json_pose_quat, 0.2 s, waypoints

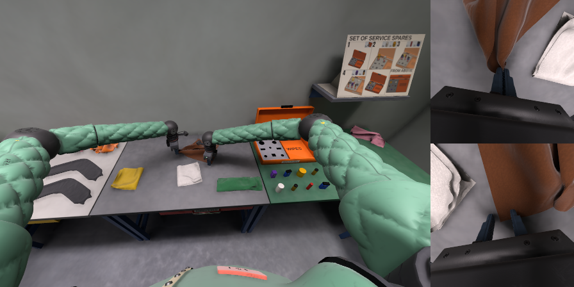R 756 -27 814, 0 0 -100, 92 -39 0, 35. L 824 196 852, 0 0 -100, -99 -16 0, 3. Base. Head -5 44. Camera 149 -5 1581, 71 -6 -70, -9 -100 0
{"right": {"position": [0.756, -0.027, 0.814], "rotation": [0.000, -0.834, -0.552, 0.000], "gripper": 0.035}, "left": {"position": [0.824, 0.196, 0.852], "rotation": [0.001, 0.762, -0.647, 0.000], "gripper": 0.003}, "base": [0.000, 0.000, 0.000], "head": [-0.087, 0.767]}

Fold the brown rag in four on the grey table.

{"right": {"position": [0.756, -0.027, 0.811], "rotation": [0.001, -0.834, -0.552, 0.000]}, "left": {"rotation": [0.001, 0.762, -0.647, -0.001], "gripper": 0.000}, "head": [-0.090, 0.769]}
